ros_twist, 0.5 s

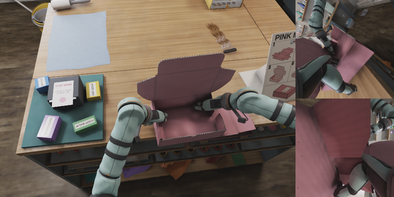R 629 -92 863, 55 -1 -84, -1 100 -2, 31, tips 13 10 91, 13 69 91, 5 37 63. L 560 132 894, 24 8 -97, -15 99 5, 53, tips 13 -7 105, 18 -72 106, 3 -71 105. Base. Camera 223 208 1606, 53 -8 -84, -13 -99 1

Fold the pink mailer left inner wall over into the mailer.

right_twist: {linear: {x: 0.000, y: 0.000, z: 0.000}, angular: {x: 0.00, y: 0.00, z: 0.00}}
right_gripper: {position: 0.030}
right_thumb: {thumb_x: 0.000, thumb_y: 0.000, thumb_z: 0.000}
right_index: {index_x: 0.000, index_y: 0.000, index_z: 0.000}
right_middle: {middle_x: 0.000, middle_y: 0.000, middle_z: 0.000}
left_twist: {linear: {x: 0.002, y: 0.000, z: -0.003}, angular: {x: 0.01, y: 0.00, z: -0.03}}
left_gripper: {position: 0.051}
left_thumb: {thumb_x: 0.000, thumb_y: -0.005, thumb_z: 0.000}
left_index: {index_x: 0.000, index_y: -0.003, index_z: 0.000}
left_middle: {middle_x: 0.000, middle_y: -0.006, middle_z: 0.000}
cmd_vel: {linear: {x: 0.000, y: 0.000}, angular: {z: 0.000}}
